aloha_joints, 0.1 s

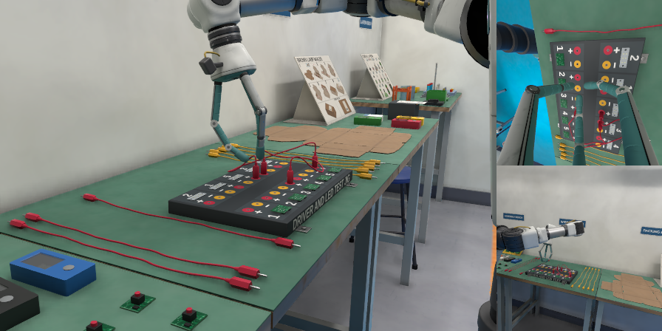R joints 117 45 -112 99 -65 91 -99, 461 -164 908, -28 0 -96, 81 -53 -24, 23, tips 0 -18 200, 15 9 200, -15 9 199. Torso joints 253. Base. Camera 96 605 1102, 43 -87 -25, -90 -44 1
[2.038, 0.787, -1.947, 1.725, -1.138, 1.595, -1.724, 0.13, 0.000, -0.018, 0.200, 0.015, 0.009, 0.200, -0.015, 0.009, 0.199, 0.253, 0.000, 0.000, 0.000]

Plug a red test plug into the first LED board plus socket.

[1.966, 0.642, -1.928, 1.668, -1.042, 1.595, -1.780, 0.13, 0.000, -0.017, 0.200, 0.015, 0.009, 0.200, -0.016, 0.009, 0.199, 0.253, 0.000, 0.000, 0.000]
